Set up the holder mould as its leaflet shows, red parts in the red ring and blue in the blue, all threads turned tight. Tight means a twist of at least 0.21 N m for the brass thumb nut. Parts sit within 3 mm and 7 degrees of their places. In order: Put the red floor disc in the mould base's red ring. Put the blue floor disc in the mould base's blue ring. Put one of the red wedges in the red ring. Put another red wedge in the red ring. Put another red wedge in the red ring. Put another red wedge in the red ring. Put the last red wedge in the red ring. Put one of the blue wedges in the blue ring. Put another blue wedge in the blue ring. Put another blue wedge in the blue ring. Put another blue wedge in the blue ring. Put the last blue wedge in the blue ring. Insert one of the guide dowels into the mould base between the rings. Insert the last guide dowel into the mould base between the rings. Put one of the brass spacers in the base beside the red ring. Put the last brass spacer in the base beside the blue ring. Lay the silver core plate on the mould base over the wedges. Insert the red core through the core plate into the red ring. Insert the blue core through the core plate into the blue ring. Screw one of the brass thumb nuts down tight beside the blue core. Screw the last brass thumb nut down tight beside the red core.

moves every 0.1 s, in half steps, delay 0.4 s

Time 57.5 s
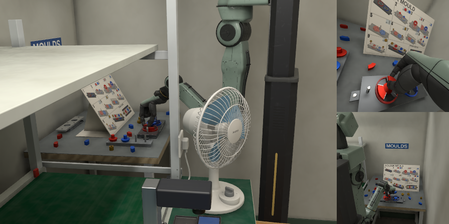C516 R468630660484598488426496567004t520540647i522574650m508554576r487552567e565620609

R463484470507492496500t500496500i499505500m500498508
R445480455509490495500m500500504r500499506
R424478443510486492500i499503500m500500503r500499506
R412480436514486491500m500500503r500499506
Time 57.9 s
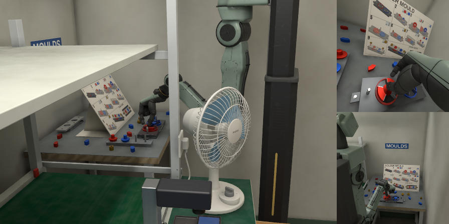C516 R467628659484598488426496567010t520536648i522576650m508554577r487551568e562620610

R405482434516486491500m500500503r500499504
R400484434516488491500m500500503r500499502
R396488439516490493500m500500503
R395494444516490493500
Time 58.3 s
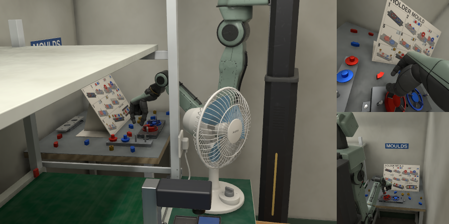C516 R453623648490599495420495559015t520532648i520581650m508552584r487549576e549618614

R392498451516490491500m499500503
R388502461516490493500
R388506473517488494500
R392510485517484494500
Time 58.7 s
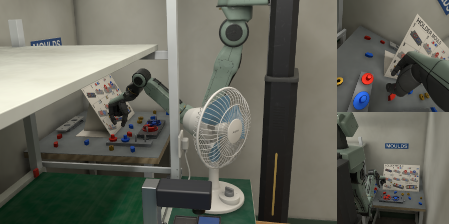C516 R431621635497600507415494552015t520532648i520581650m508552588r487548579e529613611

R394510499515482495500
R397512513513480496500
R399516527512476498500
R405518537513474500500
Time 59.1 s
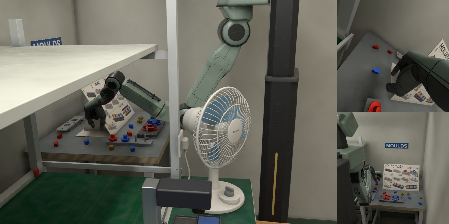C516 R407621627504598521410494543015t520532648i520581650m508552590r487548579e509603607

R413518543511472503500
R420518545509472503500
R429518548508474504500
R439520545507476502500
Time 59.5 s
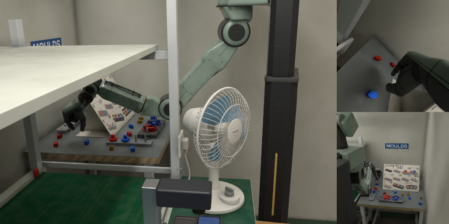C516 R384624630504595532404495527015t520532648i520581650m508552590r487548579e494590609

R454520540505482503500
R471518528501488504500
R487514517501494504500
hold
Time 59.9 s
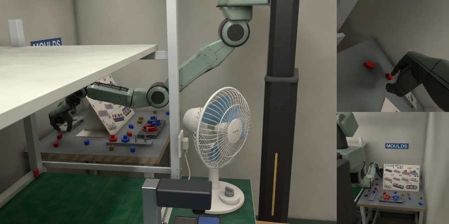C516 R367627639498592539400494507015t520532648i520581650m508552590r487548579e483578614

R499502504
hold
hold
hold
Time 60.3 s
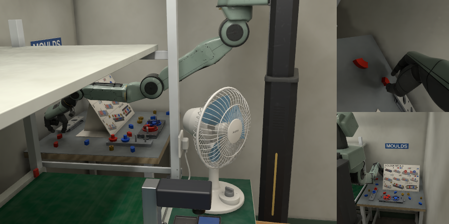C516 R361631644494591541400494499015t520532648i520581650m508552590r487548579e480573617

R501508504
R503518503498500501500t500501500i500499500
R503524501t500504500i501496500
R501524502
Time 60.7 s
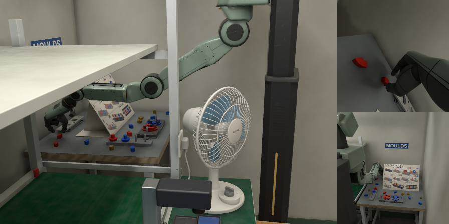C516 R361631644493591541400493499015t520532648i520581650m508552590r487548579e480574617

Rt499504500i500495500
R500502500t500503500i500496500
Rt500503500i500496500
Rt500503500i500495500
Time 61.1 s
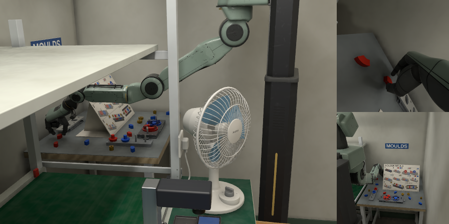C516 R361635645493591540400493499012t520534648i521579650m508552590r487548579e480573617

Rt500503500i500495500
Rt500503500i501495500
Rt500501499i500498499m500500499
Rt501505498i501495498m500500498r500500499
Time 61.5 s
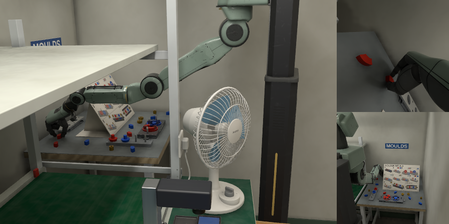C516 R361636645493591540400493499006t520538648i521574650m507552590r487548579e480573617

Rt501509497i501492497m501499496r500500496
R502488499t501510497m501500496
R504474499500498500500t501509498m500500496r500500496
R512468492500496500500i501492498m500500496r500500497
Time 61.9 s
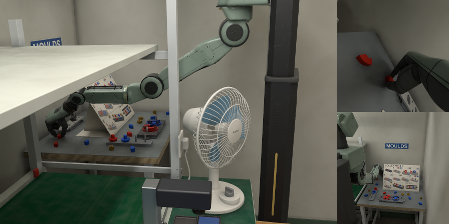C516 R361636645493591540400493499004t519538648i521571650m507552590r487548579e480573617

R523468486501492497500m500500496r500500497
R536472480501488497500m500500496r500501497
R545474477499488498500m500500496r500501497
R556480473499486498500
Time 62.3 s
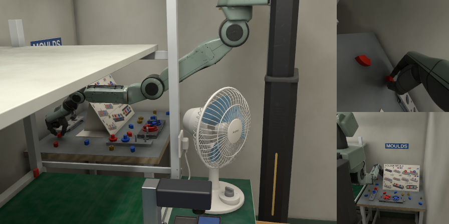C516 R362632644492591540400492498002t519540648i521571650m508552585r487548575e482577617

R564482471501482497500m500500496r500501497
R572488470501482497500
R581490471499482498500
R588492473499482498500m500502499r500502499
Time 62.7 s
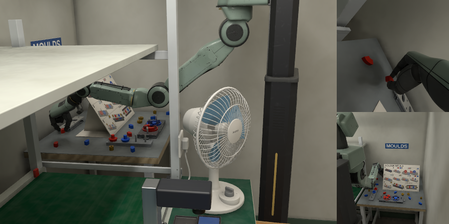C516 R370626640490591540401493490002t519540648i521571650m508552580r487549571e492588616

R596494479499482498500
R607494486499484498500
R614494496499486498500
R618496506499486498500
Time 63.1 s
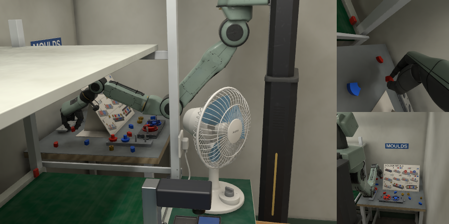C516 R387623633484591538403493476003t519540648i521571650m508552577r487550568e507601615

R619500516499486498500
R618502527499488498500
R617506535499488498500
R615508542499488498500
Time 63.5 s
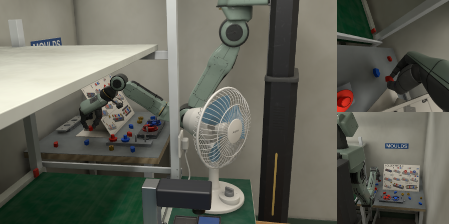C516 R410621630479591536407493464003t519540648i521571650m508554576r487552568e526612615

R612510546499488498500
R609512551499488498500
R600512549499490498500
R584512544499492498500
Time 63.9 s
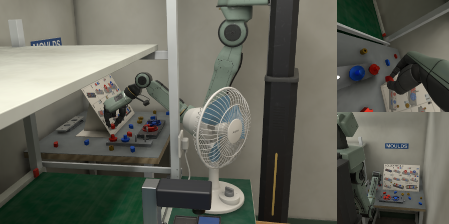C516 R436622636475591533411492454003t519540648i521571650m508554576r487552568e547618615

R564510536501494496500
R542510526501496496500
R522508516
R509504508
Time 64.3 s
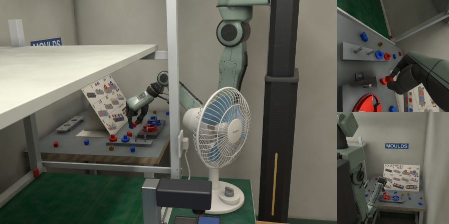C516 R459624646471591530416491447003t519540648i521571650m508554576r487552568e561620612

hold
hold
hold
hold
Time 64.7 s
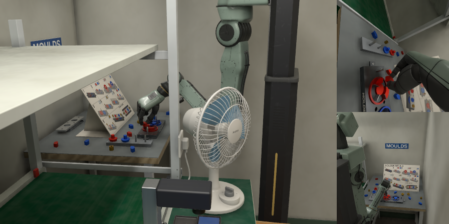C516 R467625651471591530417492444003t519540648i521571650m508554576r487552568e563620610

R500502500500502500500
R500504500498506501500
R500506500
R500506500
R500510500
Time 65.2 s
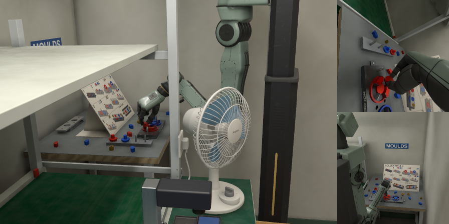C516 R467625651472591530417493445003t519540648i521571650m508554576r487552568e563620610

R502514499
R502512499
R503508501
R503508501
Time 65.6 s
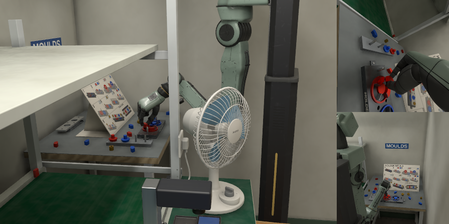C516 R467627651472591530416492447003t519540648i521571650m508554576r487552568e564620610

R500510500
R500506500
Rt503508498i501492497
hold
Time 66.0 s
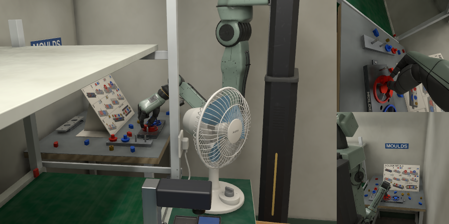C516 R468629651472591530416492447003t519540648i521571650m508554576r487552568e565620608

hold
hold
R500504500t503506498i501494498
R500506500t501502500i500498500
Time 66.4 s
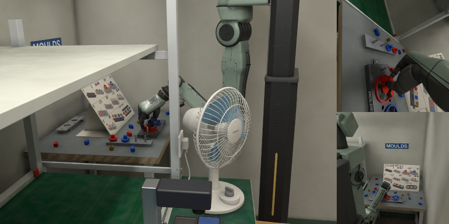C516 R468630651472591530416492447003t519540648i521571650m508554576r487552568e566620608

Rt500499500i500501500
hold
Rt501498500
R500502500t501498500i500500499
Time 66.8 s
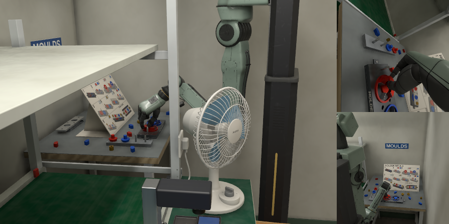C516 R468630651472591530416492447004t519540648i521572650m508554576r487552568e566620608

R501492502t501495501i500502500
R498480501t501496501i500501500
R488468495501502502500t500494500i499505500m500499502r500499502
R473462490501504502500t500496500i499506500m500501504r500498506
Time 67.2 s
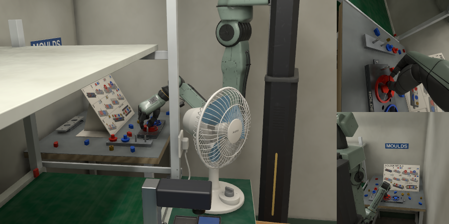C516 R468630651473591530416492447005t518540648i521573650m508554576r487552568e566620608

R448464483503506501500m500500506r500497508
R425470476504508501500m500497507r500498508
R405476468505510503500t501499500m500498508r500499506
R395482463506512504500
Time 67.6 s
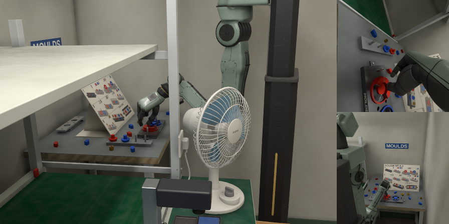C516 R465624650472591531415492448013t519533648i521577650m508554578r487551570e562620611

R390488460506512504500m499501504
R388492461506512504500r500500501
R388496461506512504500m500500502
R388500461506510506500
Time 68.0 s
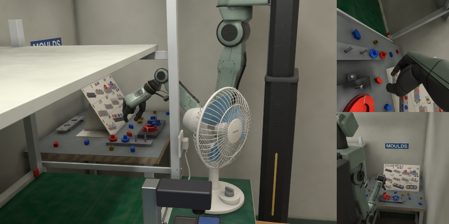C516 R445619644474590536411493455015t519532648i520580650m508552587r487549579e549618615

R388502461506510506500
R390506460508512504500
R390512460508512504500
R389516463508512504500
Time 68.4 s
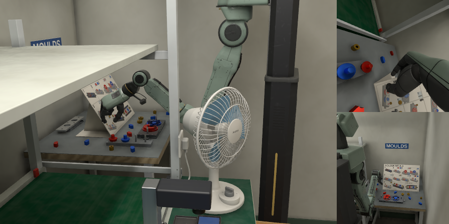C516 R421617636476587543407493463015t520532648i520581650m508552589r487549580e532614614

R396518465506510504500
R403520467506510504500
R413524472506508504500
R422524475505508503500
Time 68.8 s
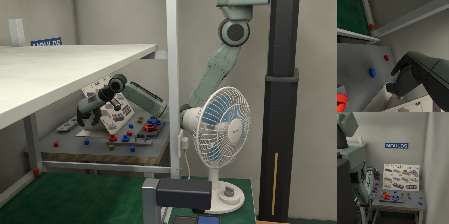C516 R396620627480584550404493472015t520532648i520581650m508552590r487549580e514606610

R431526476503506503500
R441528481503504503500
R458530486503504501500
R475526494
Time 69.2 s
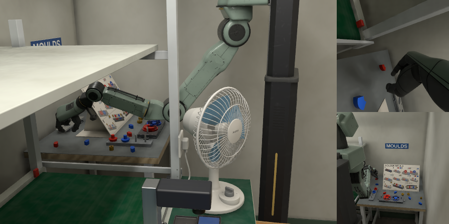C516 R377624621483582555402493479015t520532648i520581650m508552590r487549580e499595605

R489520497501500502500
R496510501
hold
hold
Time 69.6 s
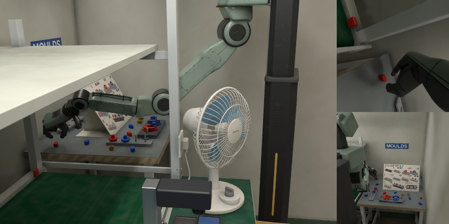C516 R367630617484581557402493482015t520532648i520581650m508552590r487549580e491587602

hold
hold
R501510502
R501520502i500499500
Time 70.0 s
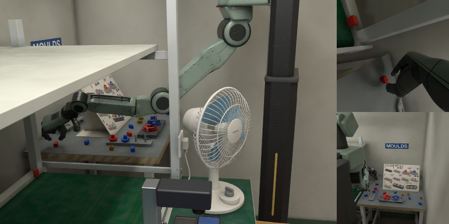C516 R366631617483581557402493482015t520532648i520581650m508552590r487549580e490587602

R501526502t500503500i500496500
R501524502
Ri500496500
R500502500t500503500i501496500
R500500500498500501500i501496500
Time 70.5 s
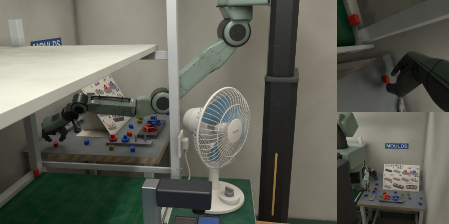C516 R366634618483581557402493482015t520532648i520580650m508552590r487549580e490587602

Rt500503500i501496500
Rt499503500i500496500
Ri500496500
Rt500503500i500495500
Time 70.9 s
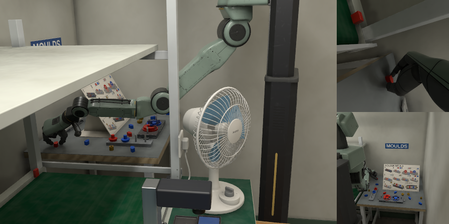C516 R366636618483581557402492482009t520536648i521575650m508552590r487549580e491587602

Rt500501500i500498499
R500498500t501505499i501495498m500500497r500500498
R504488501t501510497i501492496m500499496r500500496
R509478501500498500500i501492497
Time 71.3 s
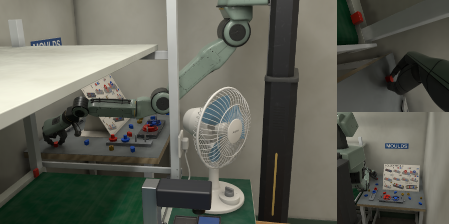C516 R366636618483581556402492482005t519538648i521571650m508552590r487549580e491587602

R525474505500494500500i501491498m500500496r500500496
R540474508500490500500m500500496r500500497
R554478512500488500500m500500496r500500497
R563480513502486499500m500500496r500501497
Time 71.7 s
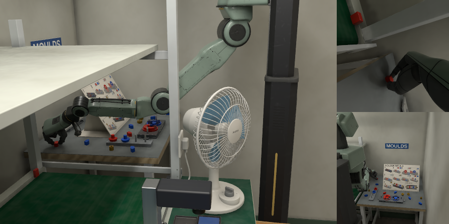C516 R367634618483581556402492482003t519539648i522570649m508552587r487549577e492588602

R570484515501484497500
R578484519499480498500m500500496r500501497
R585484523500480500500
R598484529500478500500m500501497r500501497
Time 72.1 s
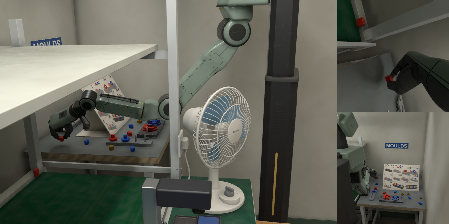C516 R376629620478581555404492474003t519539648i521570650m508552582r487549573e503599605

R608484534499476498500
R612484539501476497500
R611482544501476497500t502509498m500501499r500501499
R610484546499476498500
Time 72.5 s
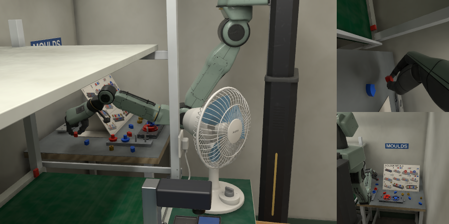C516 R394625624470581551409492459003t519539648i521570650m508552578r487550570e521609610

R608486549499478498500
R609490551499478498500
R610492553501478497500
R604498554501478497500
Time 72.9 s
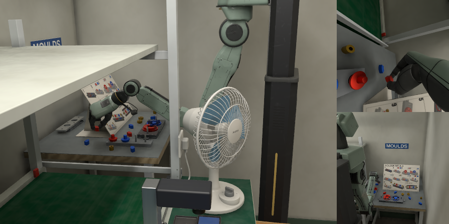C516 R418621632460580544419492443004t519539648i521570650m508553576r487551568e540616614

R600504554499480498500
R597510552499480498500
R595516551501480496500
R590520551501480496500
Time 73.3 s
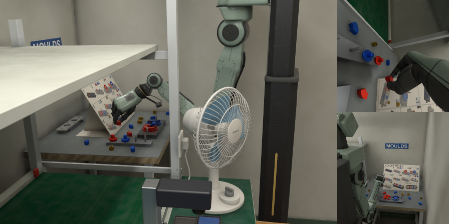C516 R442619643453580537430492429004t520539648i521570650m508554576r487552568e554619615

R583524547499482498500
R567524537499486498500
R544518526501490497500
R526512517501494496500
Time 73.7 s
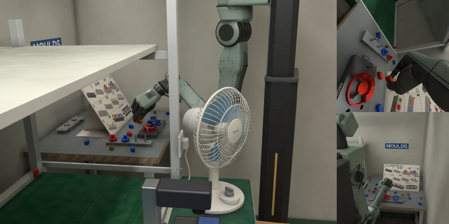C516 R463621653448580529442492419004t520539648i521570650m508554576r487552568e560620614

R511508507
hold
R500500500
hold
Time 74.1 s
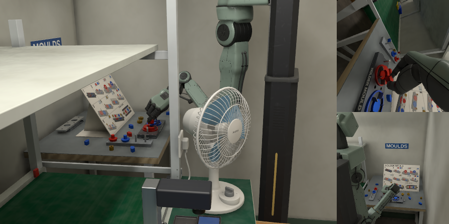C516 R475625660445580524451492413004t520539648i521570650m508554576r487552568e562620614

hold
R502502499496500501500
R503504501494500502500
R503504501
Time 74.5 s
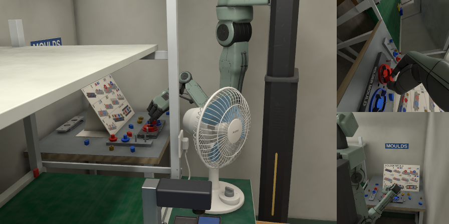C516 R476626661446581523451492413004t520539648i521570650m508554576r487552568e562620614

R500504500
R500510500
R500514500
R499512498
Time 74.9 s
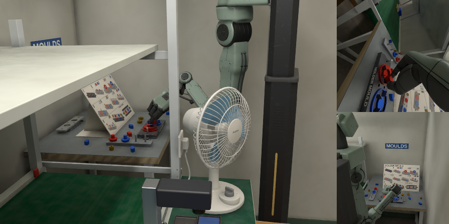C516 R477626661445581521451490413004t520539648i521570650m508554576r487552568e562620614

R499508498
R499508498
R499510498
hold
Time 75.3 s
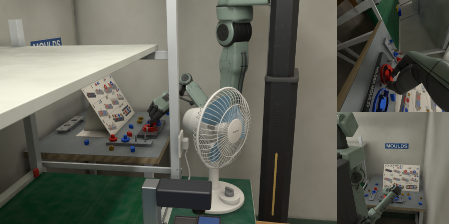C516 R477628661445581521451490413004t520539648i521570650m508554576r487552568e562620613

R500502500
hold
hold
hold
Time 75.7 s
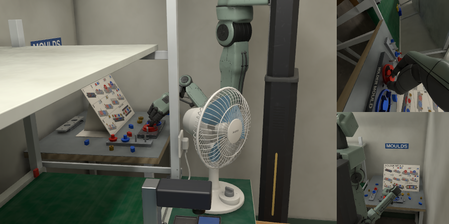C516 R476630660445581521451490413004t520539648i521570650m508554576r487552568e563620612

Rt500505499i501496499
R500502500t499500500i500499500
Rt500499500i500501500
hold
Rt501500500i500501500
R500500500t501499500i500502500
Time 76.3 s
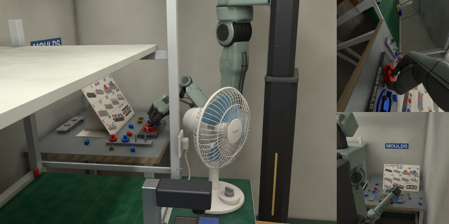C516 R476631660445581521451490413005t519538649i521570650m508554576r487552568e563620612

R500490500t500496500i499506500m500500501r500500501
R500478500t500499500m500500502r500499503
R495470497499502498500t500497500i499506500m500501504r500498505
R488468495496506495500t500495500i499506500m500500505r500499506
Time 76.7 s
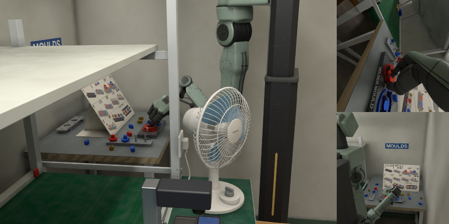C516 R476631660445581521451490413007t520537649i521571650m508554576r487552568e563620612

R476470491492512488500t500496500m499498509r500499507
R464474486490516482500t500498500i500502500m499499507r500499506
R451482480486520477500t500501500m499501504r500499505
R444488478483526474500m500500503
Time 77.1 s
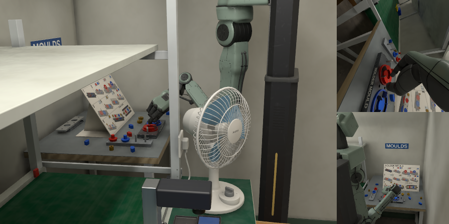C516 R475625660447582522449490415014t520533649i520579650m509554580r487550572e561620615

R440494477479528473500m500500502
R438502476477528474500m500500502
R438514478475530476500m500500502
R441522479474528479500
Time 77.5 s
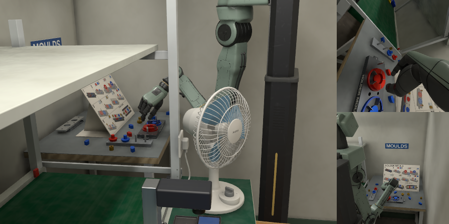C516 R466621656466592520435492425017t520531649i520581650m508553587r487549579e552618621

R450526483478524484500
R462530487481520487500
R477530493487512494500
R488526495493506498500
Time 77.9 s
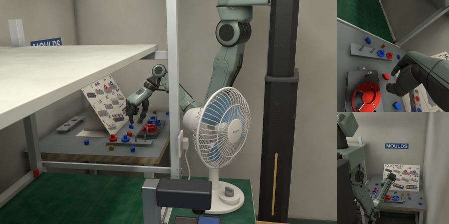C516 R453624650488599507418494442016t520532649i520581650m508552589r487549579e541615626

R497514499497504499500
R500504500
hold
hold
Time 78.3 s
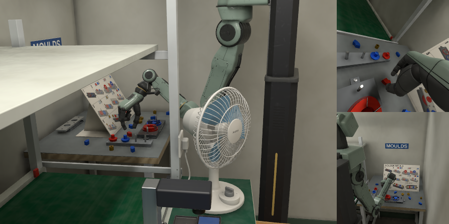C516 R448630648496600497413495452016t520532649i520581650m508552590r487549579e538614627

hold
R500510500501500502500
R500520500t500502500i500497500
R500522500t500505500i501494500
R500520500i500494500
